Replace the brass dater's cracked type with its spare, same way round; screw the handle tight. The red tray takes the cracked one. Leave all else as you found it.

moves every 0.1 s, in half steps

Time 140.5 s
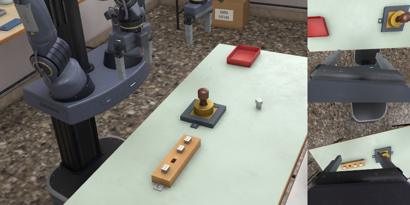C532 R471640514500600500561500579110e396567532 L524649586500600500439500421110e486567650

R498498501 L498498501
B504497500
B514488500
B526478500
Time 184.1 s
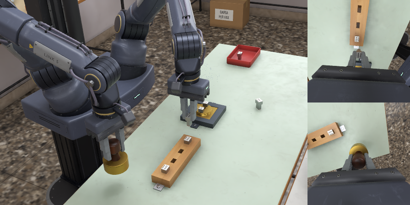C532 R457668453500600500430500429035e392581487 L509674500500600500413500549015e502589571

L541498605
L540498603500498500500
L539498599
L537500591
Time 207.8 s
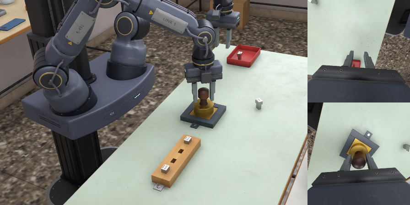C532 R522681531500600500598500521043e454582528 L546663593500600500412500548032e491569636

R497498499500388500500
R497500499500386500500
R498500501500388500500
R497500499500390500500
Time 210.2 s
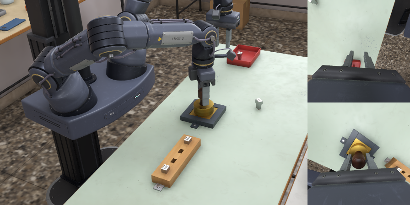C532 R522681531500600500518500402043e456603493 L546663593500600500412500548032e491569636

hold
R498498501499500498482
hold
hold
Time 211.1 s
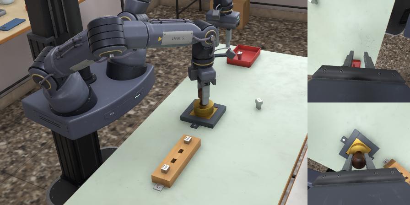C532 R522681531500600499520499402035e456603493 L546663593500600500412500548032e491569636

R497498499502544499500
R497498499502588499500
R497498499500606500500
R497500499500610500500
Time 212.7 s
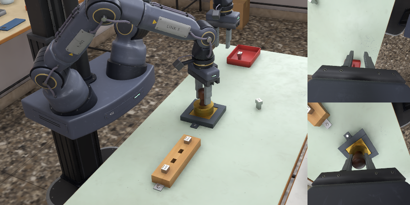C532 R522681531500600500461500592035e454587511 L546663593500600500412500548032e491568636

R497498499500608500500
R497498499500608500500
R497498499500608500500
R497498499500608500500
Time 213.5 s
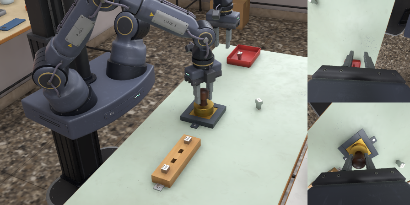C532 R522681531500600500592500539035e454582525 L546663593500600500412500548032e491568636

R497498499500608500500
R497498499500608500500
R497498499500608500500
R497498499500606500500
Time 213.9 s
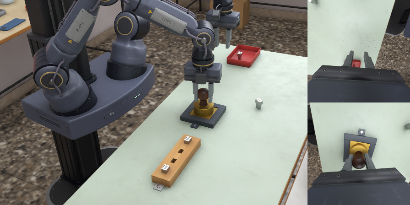C532 R522681531500600500593500463035e455581533 L546663593500600500412500548032e491569636

R497498499500600500500
R497498499500592500500
R497498499500578500500
R497498499500566500500
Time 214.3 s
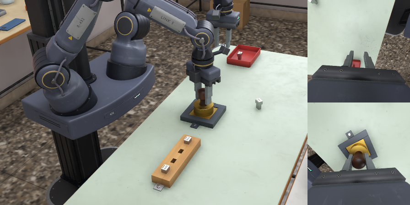C532 R522681531501600500555500416035e455581540 L546663593500600500412500548032e491569636

R499498498500556500500
R499498498500544500500
R499498498500536500500
R499498498500528500500
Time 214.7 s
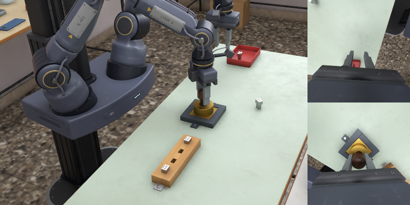C532 R522681531500600500529500404035e456582543 L546663593500600500412500548032e491569636

R499498498500518500500
R497498499500510500500
hold
hold
R497498499500506500525
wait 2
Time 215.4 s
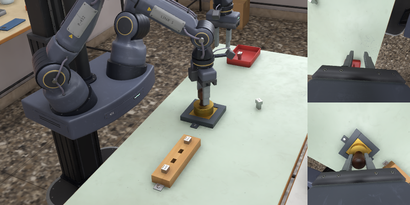C532 R522681531500600500526500403035e456582544 L546663593500600500412500548032e491569636

hold
hold
hold
R497492499
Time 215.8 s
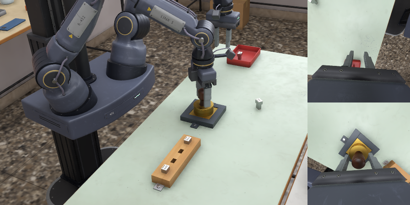C532 R522681531500600500523500403060e456582544 L546663593500600500412500548032e491569636

R497480499
R497458499
R498432501
R488420496500492500500
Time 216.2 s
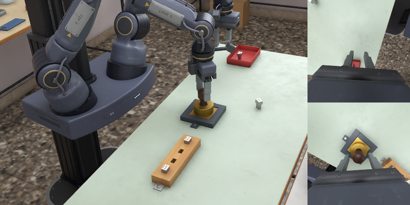C532 R522673531500600500523500403060e452580544 L546663593500600500412500548032e491569636

R468422485500476500500
R445438472500458500500
R425450463500440500500
R416460460500432500500
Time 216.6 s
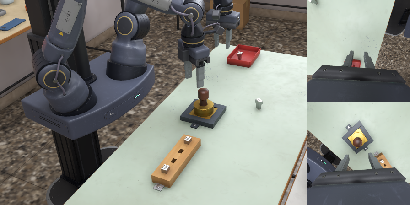C532 R512660526500600500549500413060e440571538 L546663593500600500412500548032e491569636

R418466461500434500500
R436472468500448500500
R455482479499464503500
R473490489499480503500
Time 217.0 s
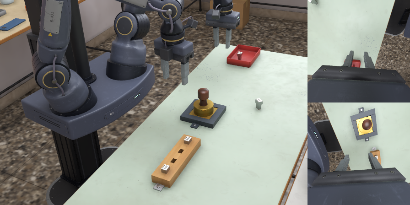C532 R499654520500600500578500438060e427566531 L545663593500600500412500548032e491569636

hold
hold
hold
hold
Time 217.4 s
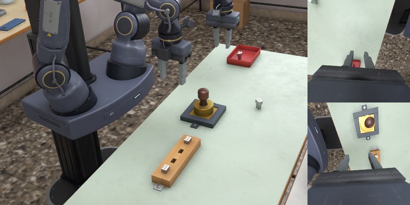C532 R498654519500600500580500440060e426566530 L546663593500600500412500548032e491569636

hold
hold
hold
hold
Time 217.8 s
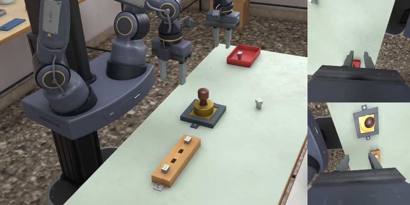C532 R498654519500600500580500440060e426566530 L546663593500600500412500548032e491569636

hold
hold
hold
hold
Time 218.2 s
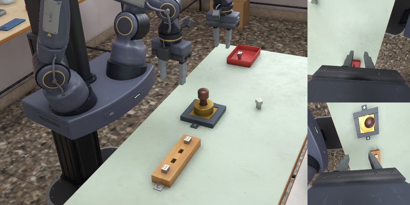C532 R498654519500600500580500440060e426566530 L546663593500600500412500548032e491569636

done
